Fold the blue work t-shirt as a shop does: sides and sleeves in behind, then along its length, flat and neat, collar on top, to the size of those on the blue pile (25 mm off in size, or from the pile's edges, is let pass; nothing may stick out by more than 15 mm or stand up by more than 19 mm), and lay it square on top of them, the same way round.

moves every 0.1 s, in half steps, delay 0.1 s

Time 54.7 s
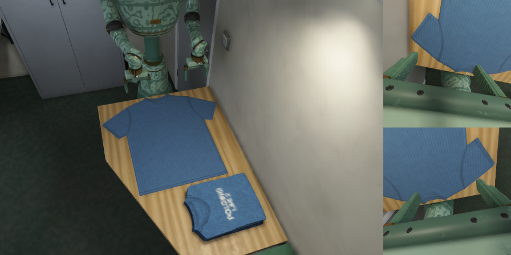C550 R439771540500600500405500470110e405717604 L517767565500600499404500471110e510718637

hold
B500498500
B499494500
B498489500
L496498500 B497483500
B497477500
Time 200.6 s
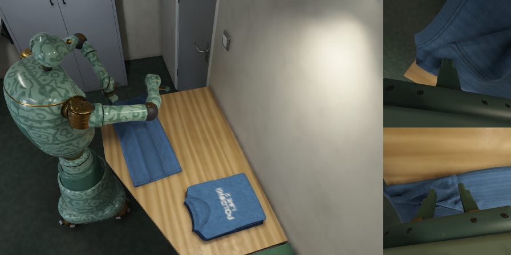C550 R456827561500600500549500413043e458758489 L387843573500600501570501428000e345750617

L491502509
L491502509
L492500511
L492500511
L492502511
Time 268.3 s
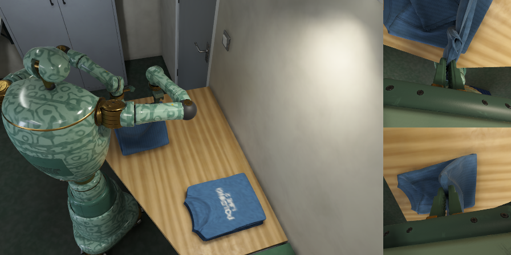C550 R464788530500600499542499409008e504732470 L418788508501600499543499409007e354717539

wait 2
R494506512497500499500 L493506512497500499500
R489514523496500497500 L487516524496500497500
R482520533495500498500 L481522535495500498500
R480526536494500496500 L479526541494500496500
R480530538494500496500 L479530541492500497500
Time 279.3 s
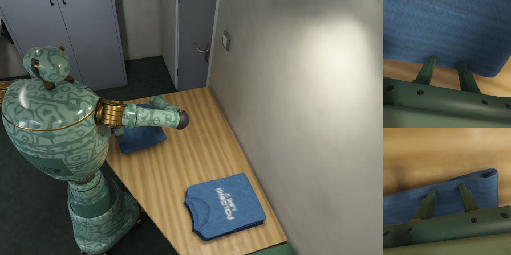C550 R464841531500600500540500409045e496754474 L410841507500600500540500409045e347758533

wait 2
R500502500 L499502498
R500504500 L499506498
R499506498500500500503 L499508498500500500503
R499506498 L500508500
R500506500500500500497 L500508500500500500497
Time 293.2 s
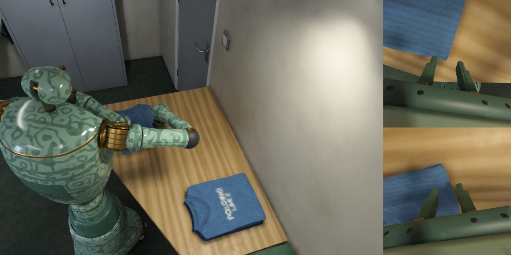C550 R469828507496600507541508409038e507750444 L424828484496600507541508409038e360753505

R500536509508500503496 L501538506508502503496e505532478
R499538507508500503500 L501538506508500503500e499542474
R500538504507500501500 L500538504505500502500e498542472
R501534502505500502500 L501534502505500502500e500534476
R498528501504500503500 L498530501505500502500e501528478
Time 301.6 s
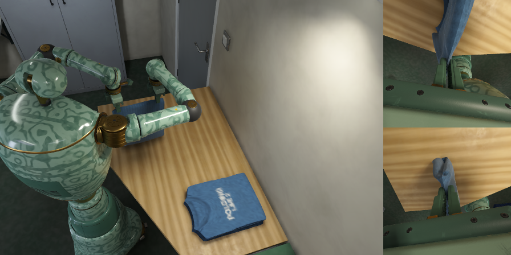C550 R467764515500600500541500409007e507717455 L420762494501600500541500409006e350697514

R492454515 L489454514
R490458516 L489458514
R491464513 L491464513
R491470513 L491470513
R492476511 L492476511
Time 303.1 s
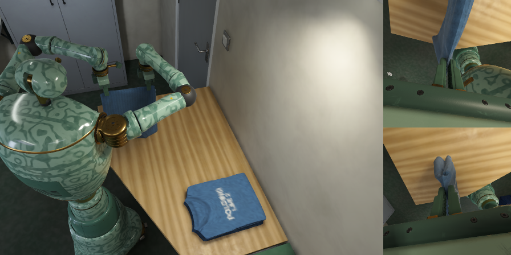C550 R455749520501600500530500405007e501706465 L406747505501600500530499405006e334689517

R468498493500514500500e489474510 L461500516501512502500
R467498491500514500500e490470507 L459498517500514500500
R464500490500514500500e488468508 L460500514500514500500
R463498493500514500500e486468509 L459500515500514500500
R463498493499514503500e481464511 L459500517500514500500
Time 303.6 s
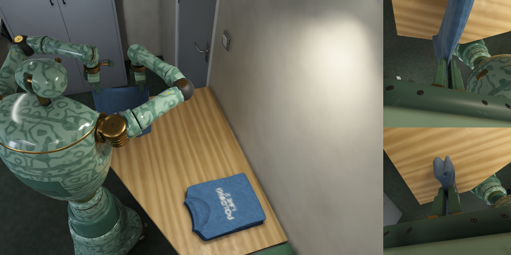C550 R446749518501600500518500402007e498699468 L396747509501600500518500402006e323693520

R463498491499514503500e480450505 L459500517500514500500
R461498492500514500500e472438507 L461498516501514502500
R463498491500514500500e465434505 L461498516501514502500
R463498491500514500500e461432503 L461498516500514500500
R463498491500514500500e459436502 L463500515500514500490
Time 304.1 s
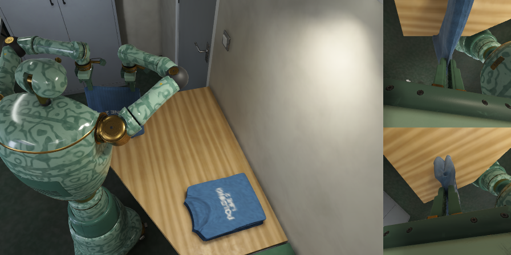C550 R436749516500600500505500400007e491685470 L385747514501600500504500400006e312695521

R463498493500514500500e456440501 L466500516500514500500
R465498492501514502500e453444500 L465500514500512500500
R468498493501512502500e453450500 L467498514500512500500
R468498493500512500500e453456500 L471498514501512502500
R470498492500512500500e455462499 L473500513501510502500
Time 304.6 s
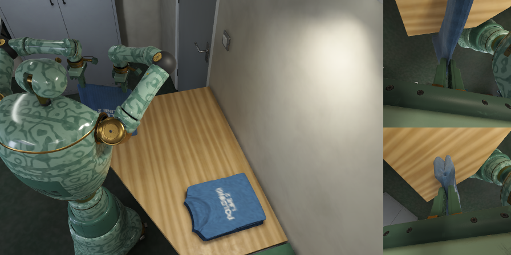C550 R427749514500600500492500400006e479669471 L376747519501600500492500400005e303699520

R472498493500510500500e457466498 L475500512500510500500
R473498495500508500500e460470499 L476500509500510500500
R478498495500508500500e464476499 L477500508500508500500
R482498495500508500500e472482498 L484498508500508500500
R489500496e484490499 L491498504
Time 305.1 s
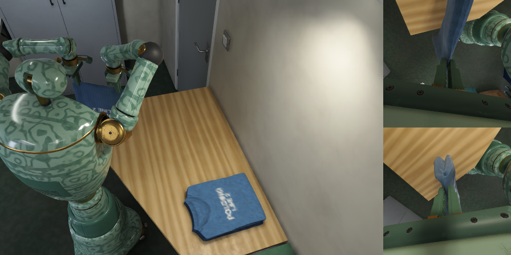C550 R419749513501600500483500401006e467660470 L369747522501600500483500401005e296701519

hold
hold
hold
hold
hold
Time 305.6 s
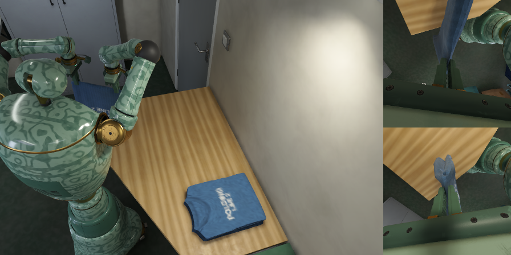C550 R418749513501600500481500402006e465659470 L368747523500600500481500402005e295701519

R499498498 L499498498
R498498496
hold
hold
R500498500
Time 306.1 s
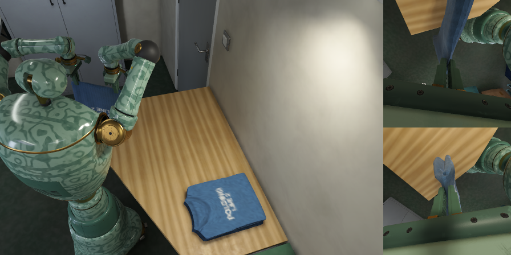C550 R418749513501600500481500402006e465659470 L368747522500600500481500402005e295701519

hold
hold
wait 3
B499498495
B497494486
B495490477
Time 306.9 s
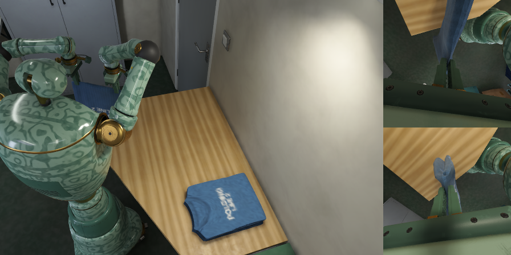C550 R419749512501600500480500402006e466659470 L369747522501600499480500402005e296701519

B492487469
B490484461
B488481452
B487478445
B485475438
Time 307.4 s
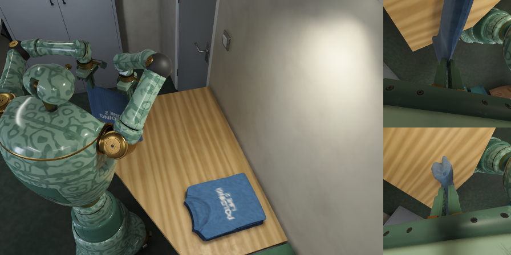C550 R438749498501600500466500406006e477659452 L390747515500600499466500406005e315701522

B483472432
B481470427
B480469423
B480468421
B480467419
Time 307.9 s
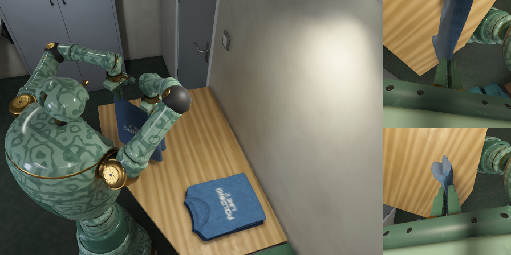C550 R469749465500600500442500418006e493659411 L427747494500600499442500418005e355701521

B479467418
B479467418
B480468420
B480469422
B481470425
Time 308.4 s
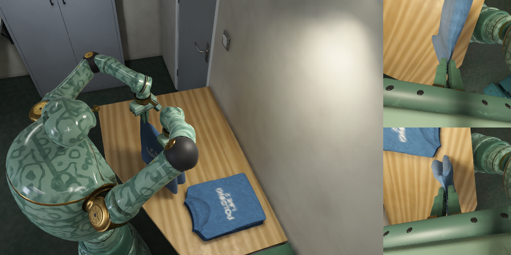C550 R491749419500600500420500440006e498659361 L460747460500600499420500440005e399701508

B482471429
B483473434
B485476440
B487478447
B489481455
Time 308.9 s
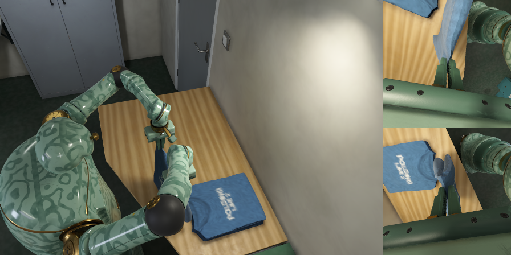C550 R497749378500600500408500461006e489659319 L478747425500600500408500461005e432701486

B491485463
B493488471
B496492480
B498496490
hold
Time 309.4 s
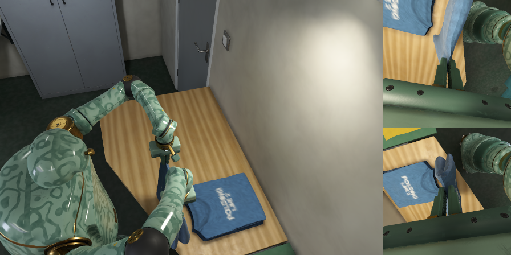C550 R497749359500600500404500472006e481659299 L483747408500600500404500472005e446701472

hold
hold
hold
hold
hold
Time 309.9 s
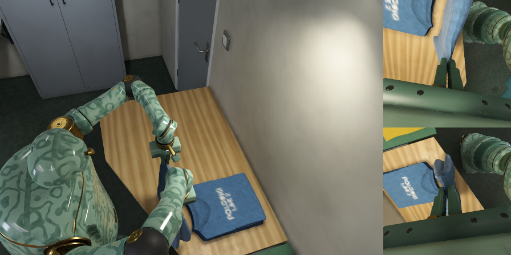C550 R497749359500600500404500472006e481659298 L483747408500600499404500472005e446701471

hold
hold
hold
hold
hold
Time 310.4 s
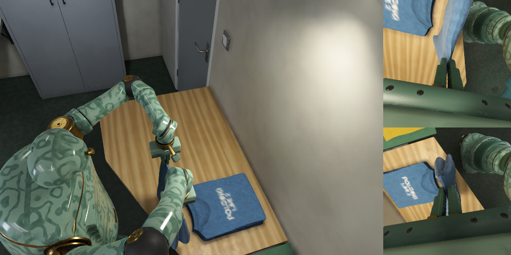C550 R497749359500600500404500472006e481659298 L483747408500600499404500472005e446701471

hold
hold
hold
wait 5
R495496498 L495496498
R491492495 L490494494
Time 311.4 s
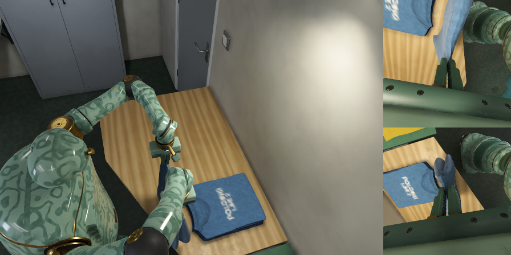C550 R497749359500600500404500472006e481659298 L483747409500600499404500472005e446701471

R486488493 L486494493
R482486491 L485492492
R484484490e482484491 L482492491
R484484490e483484492 L481492489
R483486492e485488492 L484492490
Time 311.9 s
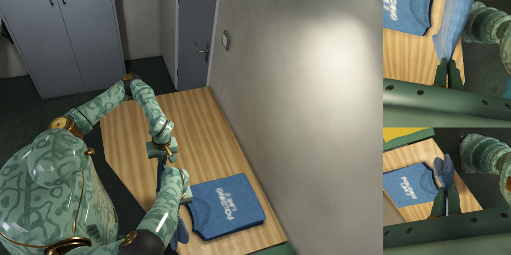C550 R494746358501600500404500472006e478656296 L480745407500600499404500472005e446699471

R485486492501500502500e487490491 L485490492
R488488493 L486492493
R488490494 L488494494
L494496496
L497498499502502499500
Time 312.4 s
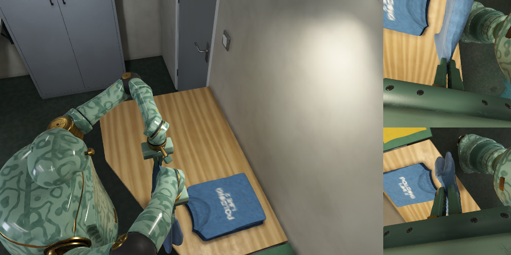C550 R490743356500600500404500472006e475654294 L476744405500600499404500472005e446697471

hold
R499498498
hold
R497506499e498504501 L499504498e497492499
R500522500e501520502 L499520498e495488498
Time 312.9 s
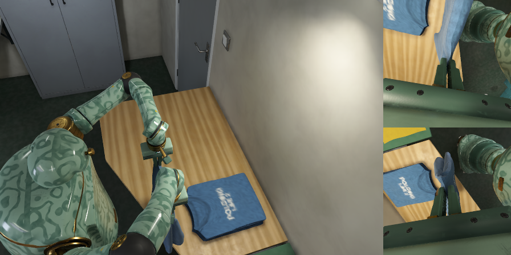C550 R490742355500600500404500472006e474653293 L476744405500600500404500473005e446697471

R500538500e503534501 L500538500e493496499
R500546500e504540503 L502546499498500501500e496508500
R501546502e504540503 L502546499e497516499
R500540500e503538501 L498540501e499516498
R497526499e496530497 L497526499e497510499
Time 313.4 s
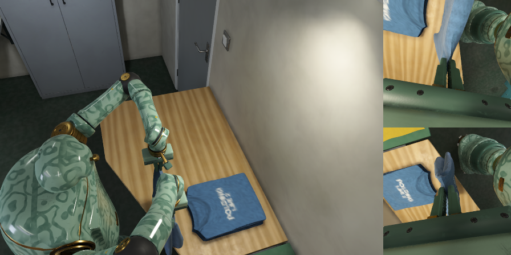C550 R490753356500600500404500472006e475662294 L476754404500600500404500472005e445697470

Re494514496 Le496498497
hold
hold
R498500501500502500500 L498500501
L498500501
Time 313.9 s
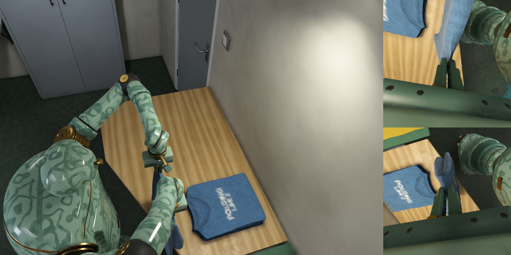C550 R490756355500600500404500472006e475666294 L476757404500600500404500472005e444698470

hold
R499500498
hold
hold
hold
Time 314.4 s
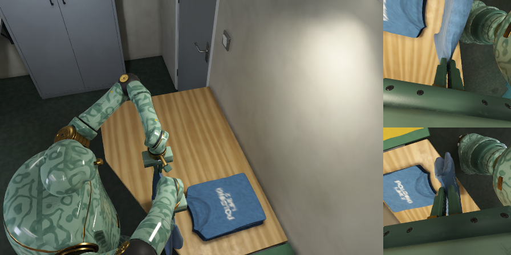C550 R490756355500600500404500472006e475666294 L476757404500600500404500472005e444698470

hold
B502500500
B505500500
B509500501
B514500501
B518501501
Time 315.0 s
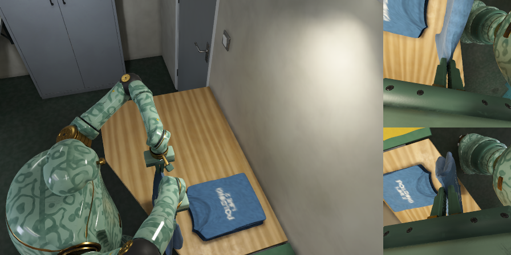C550 R492756356500600500404500472006e477666295 L478757405500600500404500472005e446698471

B520501502
B523500502
B526500502
B527501502
B527501502
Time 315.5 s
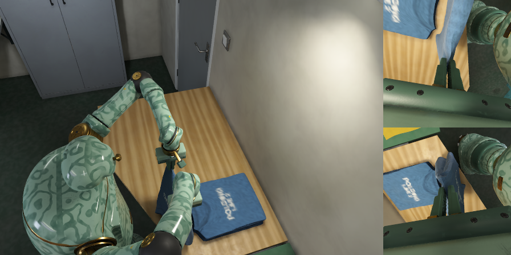C550 R504756361500600500404500472006e488666299 L490757410500600500404500472005e456698474

B527501503
B527501503
B525501502
B522500502
B520500502
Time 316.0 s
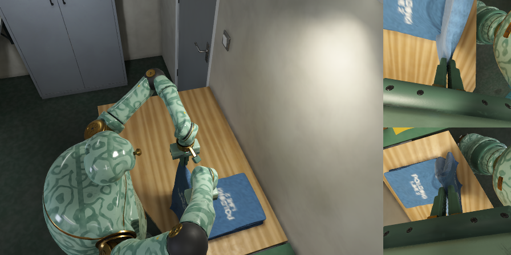C550 R518756366500600500404500471006e502666304 L503757415500600500404500471005e469698480

B517501501
B512501501
B508500501
hold
L496498497502500499500
